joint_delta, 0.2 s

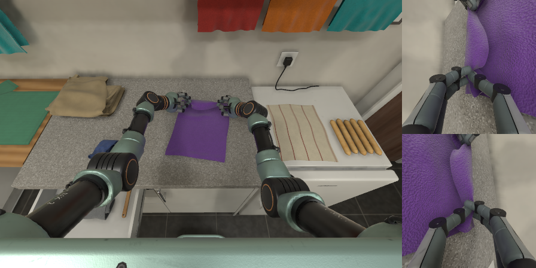R joints 27 -5 61 33 -44 -22, 723 -95 187, 69 44 -57, 66 -7 74, 0, tips 0 -4 145, 12 -1 145, -12 11 148. L joints 39 -4 42 47 -47 -42, 741 66 187, 58 -58 -57, -66 7 -75, 0, tips 0 7 145, 12 -3 146, -12 -7 147. Torso joints 840. Base. Head 0 56. Camera 126 0 829, 55 0 -83, 0 -100 0

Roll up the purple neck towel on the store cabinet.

R514502484503502498500t500514493i500493496m500485494 L520500471506507492500t500485492i500509495m500513494 B500500500
